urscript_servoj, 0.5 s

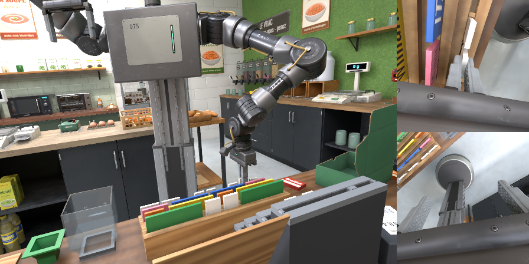R joints 138 35 -91 138 -76 45 -161, 332 -199 599, 0 0 -100, 0 -100 0, 110. L joints 59 46 -123 116 -44 -42 81, 268 305 65, 0 0 -100, -93 -38 0, 7. Torso joints 930. Base. Camera 1046 184 447, -97 -4 -23, -2 100 -8
servoj([2.4027, 0.6063, -1.5830, 2.4014, -1.3224, 0.7937, -2.8151]) # right
rq_move(0) # right
servoj([1.0384, 0.7999, -2.1554, 2.0305, -0.7658, -0.7261, 1.4197]) # left
rq_move(239) # left
set_torso([0.930])
set_base([0.000, 0.000, 0.0000])

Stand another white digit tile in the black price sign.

servoj([2.4016, 0.6052, -1.5839, 2.3998, -1.3230, 0.7925, -2.8164]) # right
servoj([1.3260, 0.8331, -2.1455, 2.1841, -1.0038, -0.5505, 1.6250]) # left
rq_move(255) # left
set_base([0.000, 0.000, 0.0001])
